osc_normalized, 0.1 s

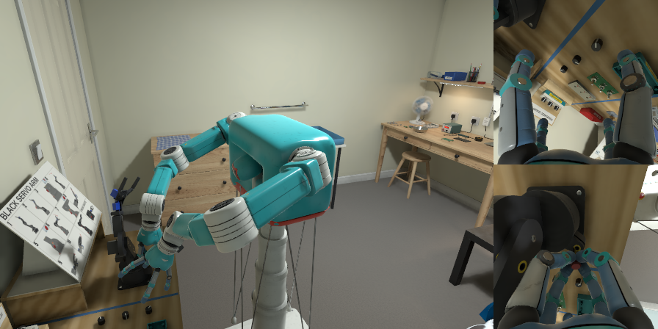R 496 -7 901, 18 -2 -98, -61 78 -13, 8, tips 0 -9 122, 9 0 123, 0 12 122, -12 0 122. L 517 144 934, 57 -6 -82, -82 10 -57, 126, tips 0 73 123, 73 0 123, 0 -73 123, -73 0 123. Base. Camera 504 897 1595, -37 -85 -38, -92 39 0

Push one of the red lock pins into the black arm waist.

[-0.001, -0.001, -0.002, 0.000, 0.000, 0.000, 1.00, 0.000, 0.000, 0.000, 0.000, 0.000, 0.000, 0.000, 0.000, 0.000, 0.000, 0.000, 0.000, 0.000, 0.000, 0.000, 0.000, 0.000, 0.000, -1.00, 0.000, 0.000, 0.000, 0.000, 0.000, 0.000, 0.000, 0.000, 0.000, 0.000, 0.000, 0.000, 0.000, 0.000, 0.000]
